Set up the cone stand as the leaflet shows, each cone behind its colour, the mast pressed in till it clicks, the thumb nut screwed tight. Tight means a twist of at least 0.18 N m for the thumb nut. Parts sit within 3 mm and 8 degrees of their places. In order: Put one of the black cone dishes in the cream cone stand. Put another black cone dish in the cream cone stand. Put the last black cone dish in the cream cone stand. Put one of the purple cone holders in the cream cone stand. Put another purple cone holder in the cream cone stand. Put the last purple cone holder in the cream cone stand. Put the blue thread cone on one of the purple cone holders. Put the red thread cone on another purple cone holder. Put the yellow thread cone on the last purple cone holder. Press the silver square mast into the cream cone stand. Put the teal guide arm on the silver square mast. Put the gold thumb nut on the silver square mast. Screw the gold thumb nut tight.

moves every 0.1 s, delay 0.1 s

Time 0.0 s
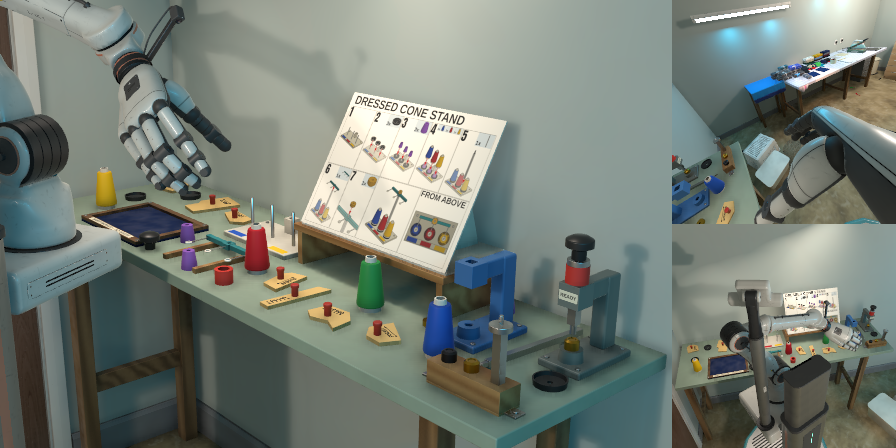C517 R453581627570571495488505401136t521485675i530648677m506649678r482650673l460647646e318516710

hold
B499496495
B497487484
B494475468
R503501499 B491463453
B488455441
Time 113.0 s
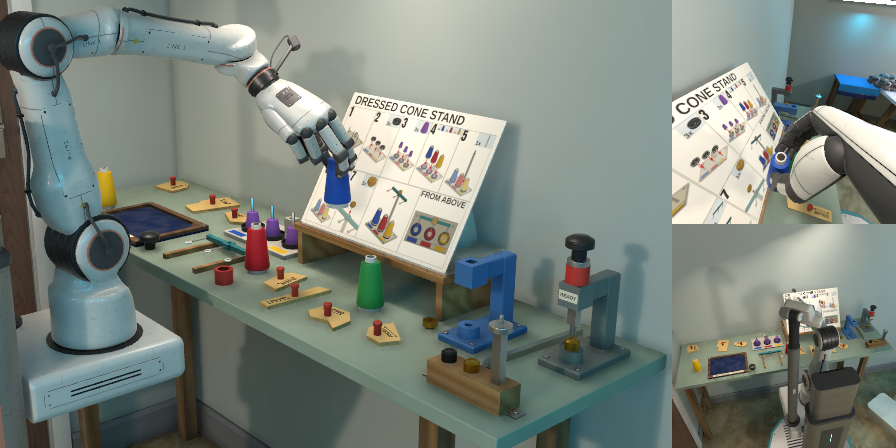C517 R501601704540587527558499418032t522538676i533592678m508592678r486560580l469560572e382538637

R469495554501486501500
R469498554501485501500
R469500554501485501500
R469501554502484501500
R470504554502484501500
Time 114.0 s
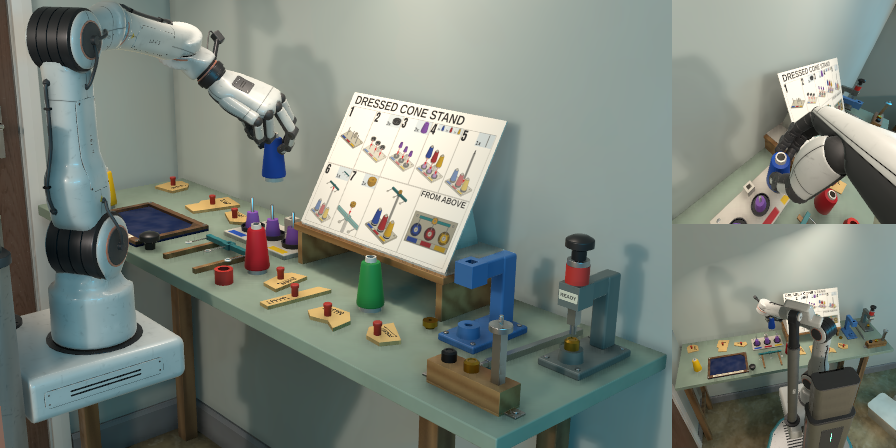C517 R467605763519588544592499461032t522538676i533592678m508592678r486560580l469560572e393537644

R473515550502484501500t500516496i499493498r499501499
R477516544502486501500
R484518531501489501500
R491520516501493501500
R497516505
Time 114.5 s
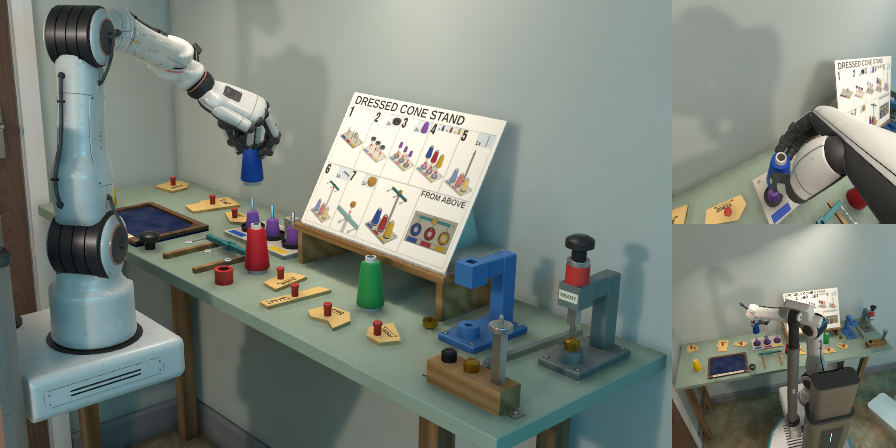C517 R454614785507588547599500485032t521538676i533591678m508592678r485561579l469560572e396537657

R500507500502499500500
hold
hold
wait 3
R501500498
hold
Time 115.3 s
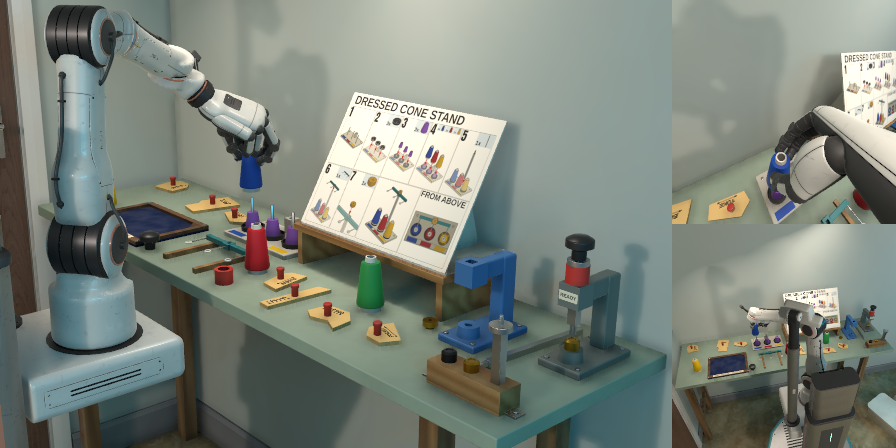C517 R454617786507587548599500486032t521538676i533591678m508592678r485561579l469560572e396537658

hold
hold
R501509498
R501520497
R501530497
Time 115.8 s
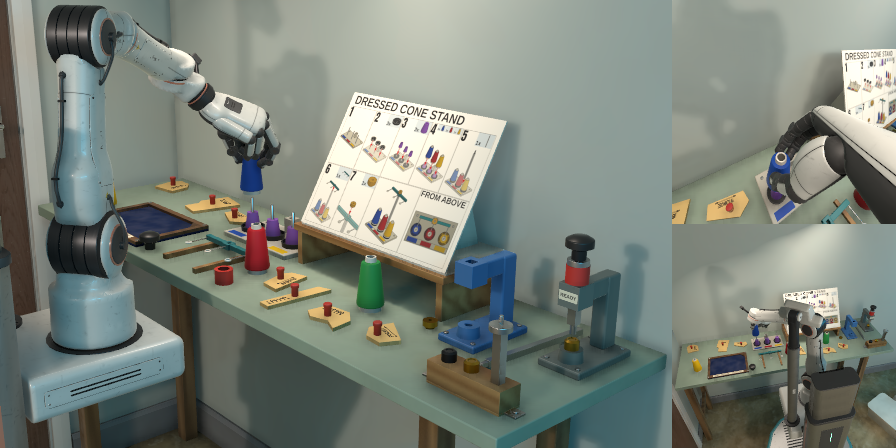C517 R454620786506587548599500486032t521538676i533591678m508592678r485561579l469560572e396537658

R500533498
R500533498
R500530498
R500521499
R500513499t500512497i499495498m500494498
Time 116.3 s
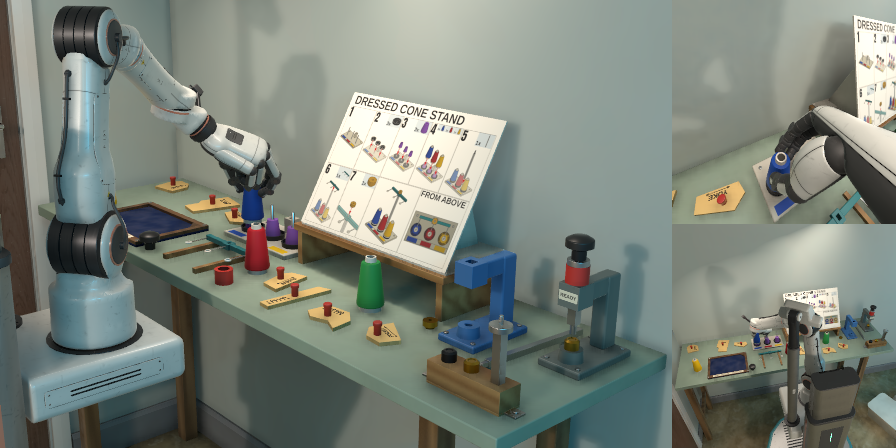C517 R455637785506587548599500486032t521538676i533591678m508592678r485561579l469560572e397538663

R500505499t500504499i500498499m500498499
Rt500499500i500501500m500501500
R500500498t500499500i500501500m500501500
Rt500499500i500502500m500502500
Rt500498500i500503500m500502500
Rt500495500i500506500m500507500r500499502l500499502
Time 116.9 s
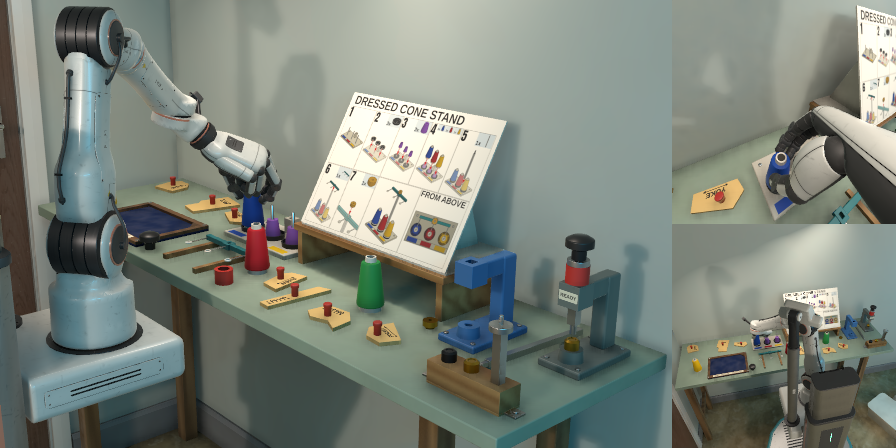C517 R455640785507587548599500486036t521536676i533593677m508593678r485561579l469560572e397538665

hold
Rt500498500r500497509l501497507
Ri500502501r500498506l502496506
Rt500501500l501498507
Rr500500503l501499505
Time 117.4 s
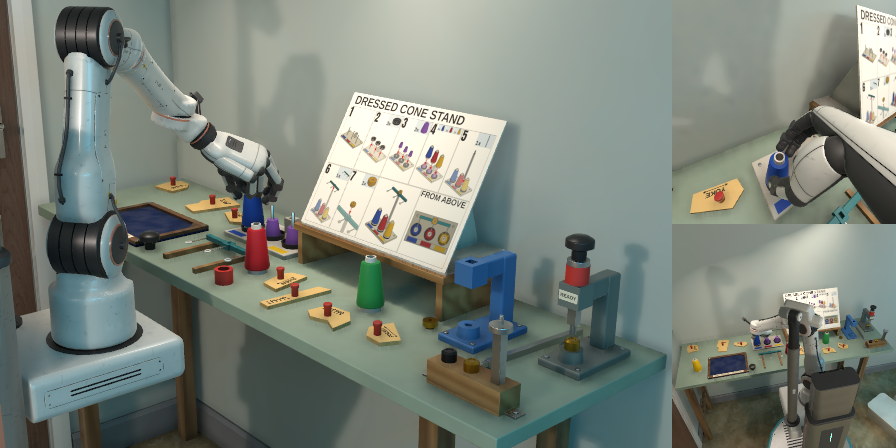C517 R455640785506587548599500486046t521532676i533599678m509600678r485558587l469556578e397538665

Rl500501504
Rr500500503l501500503
Rr500500503
R501497499r500500503
R500489499r500500503
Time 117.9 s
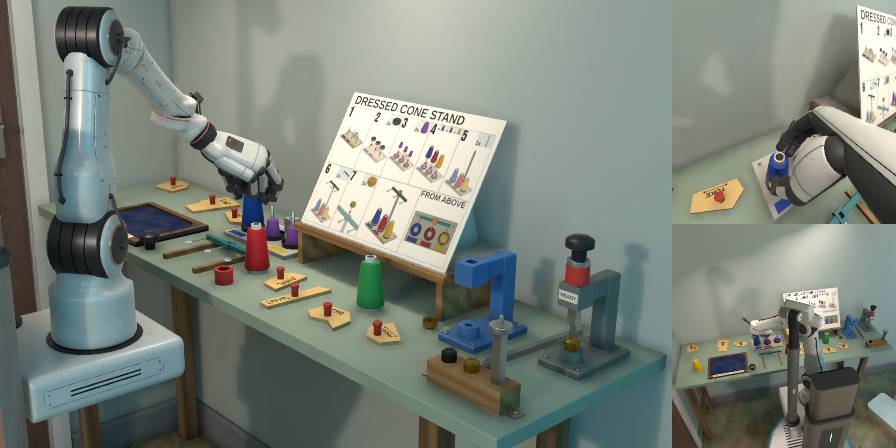C517 R455640785506587548599500486046t521533676i533600678m509600678r486558592l470555584e397538665

R500479498t500497500i500502500m500503500
R501469490499505500500t500495500i500504500m500504500
R502464479497510501500
R503470463496517501500
R504479450496522501500
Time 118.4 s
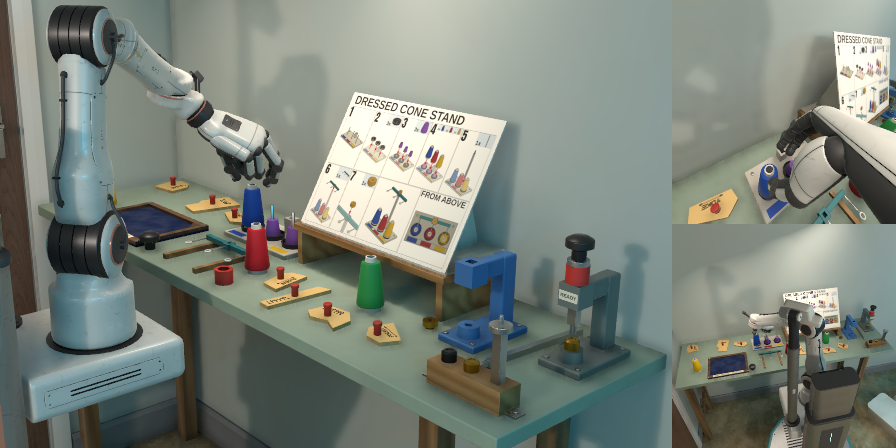C517 R456625776513589544596500472055t521528676i533604678m509604678r486558594l470555584e396537657

R503487448497522501500
R502492453498519501500
R502496465498513500500
R502498476499509500500
R502499482499507500500
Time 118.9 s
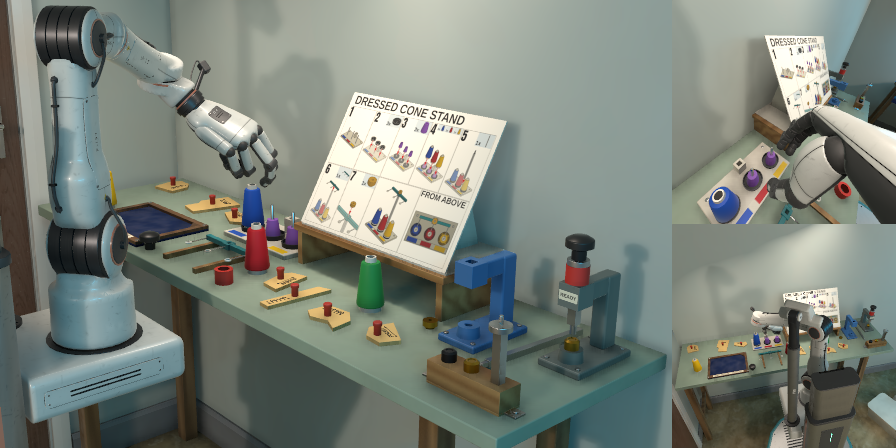C517 R457621756523590537584500446055t521528676i533604678m509604678r486558594l470555584e394537649

R501499484499506500500
R501499476499509500500
R502498464500514500500
R504500453500519499500
R504504448499523499500
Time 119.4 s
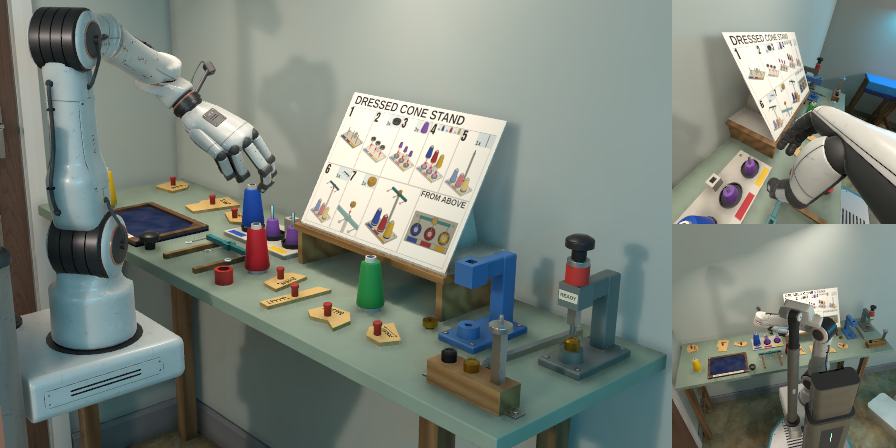C517 R459620738531590531570501429055t521528676i533604678m509604678r486558594l470555584e392537642

R504513454499523500500
R504522464499520500500
R502525479499513500500
R501522491499506500500
R501513497
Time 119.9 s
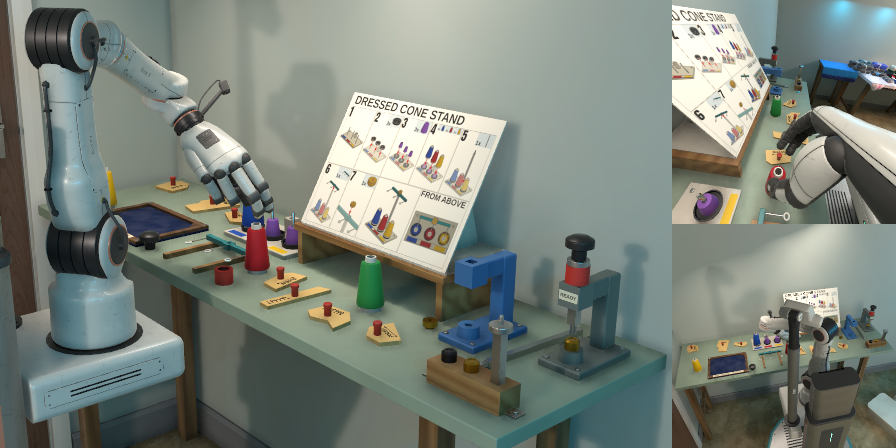C517 R461629722539590521547500412055t521528676i533604678m509604678r486558594l470555584e392537642

hold
hold
hold
R500506500
R500514499
R501520499
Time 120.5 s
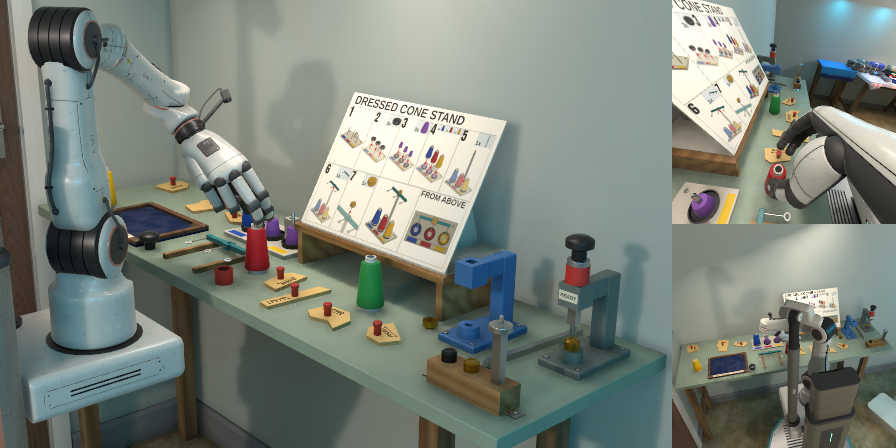C517 R461635722539590520547500412055t521528676i533604678m509604678r486558594l470555584e393537645

R501520499
R500519499
R500515499
R500509499
hold
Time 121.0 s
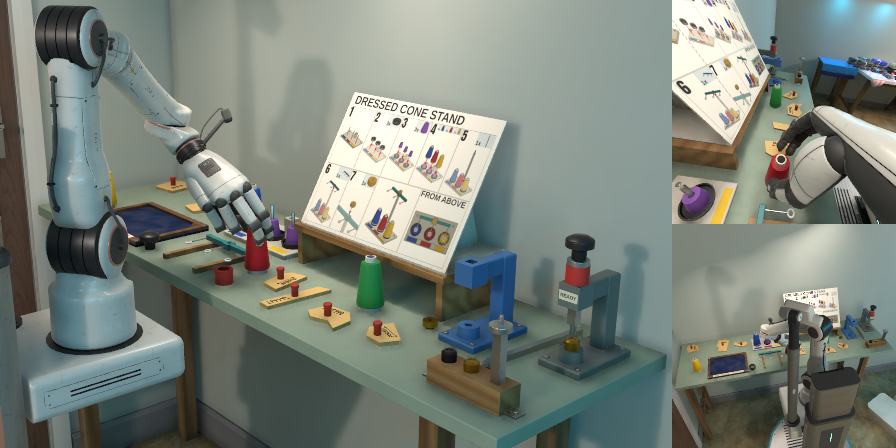C517 R461643722539590520547500412055t521528676i533604678m509604678r486558594l470555584e394537650

hold
hold
Rt500504501i500496500m500497500
Rt500509501i500490500m500491500
Rt500513500i500487500m500488500
Rt500513500i500488500m500487500
